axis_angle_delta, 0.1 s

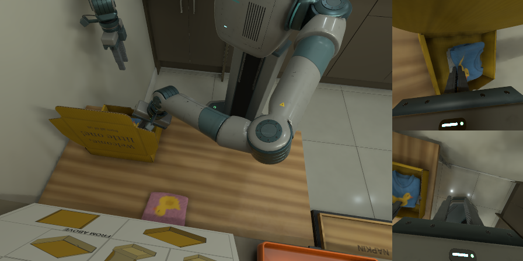R 427 -372 162, 0 0 -100, -81 -59 0, 41. L 585 -132 59, 27 -44 -86, 44 -73 52, 4. Base. Camera 814 342 835, -41 -33 -85, -63 77 1

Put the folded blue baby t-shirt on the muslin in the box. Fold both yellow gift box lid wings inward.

right position: 0.0 0.0 0.0
left position: -0.4 0.5 -0.7; rotation: 0.81 0.59 -0.02 2.0; gripper: 0.1
base: 0.0 0.0 0.0
